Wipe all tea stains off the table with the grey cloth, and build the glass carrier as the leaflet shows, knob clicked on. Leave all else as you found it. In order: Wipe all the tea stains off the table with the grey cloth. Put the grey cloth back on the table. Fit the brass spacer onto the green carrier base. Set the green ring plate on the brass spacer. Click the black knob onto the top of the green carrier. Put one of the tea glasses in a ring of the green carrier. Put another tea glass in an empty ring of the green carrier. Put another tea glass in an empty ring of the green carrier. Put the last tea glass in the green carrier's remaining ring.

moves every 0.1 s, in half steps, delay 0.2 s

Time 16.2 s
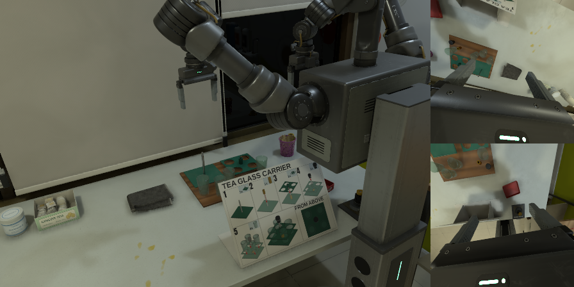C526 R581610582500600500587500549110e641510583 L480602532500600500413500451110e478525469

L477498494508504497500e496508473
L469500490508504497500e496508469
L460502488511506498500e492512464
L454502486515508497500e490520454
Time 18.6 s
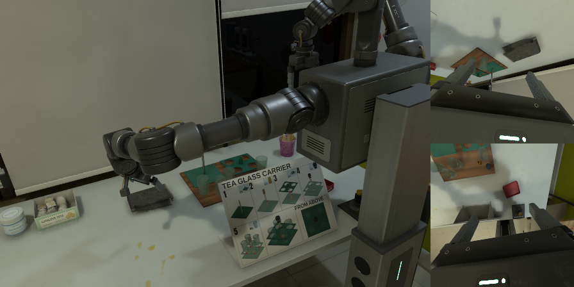C526 R581609582500600500587500549110e641510583 L426671517514581556409488540110e459597437

L520596564501560540500e486546582
L516584566500562543500e488536586
L510568564498562543500e494524584
L502554567497564546500e494516591
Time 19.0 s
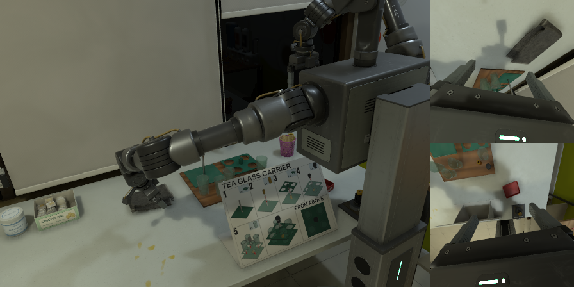C526 R581609582500600500587500549110e641510583 L430695531516583553439466572110e455609453

L492542563497564546500e498506589
L486526561497560546500e497496584
L479514558494558545500e503490575
L472502555494556545500e504486573
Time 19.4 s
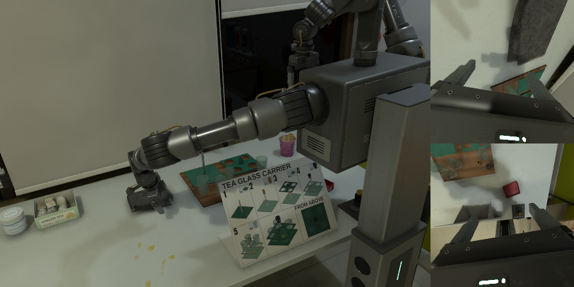C526 R581609582500600500587500549110e640510583 L430710547511589545498455589110e454613472

L466494550493552543500e506480566
L465484548494550541500e505478564
L464480544493544539500e505480557
L465476541493538536500e507478549
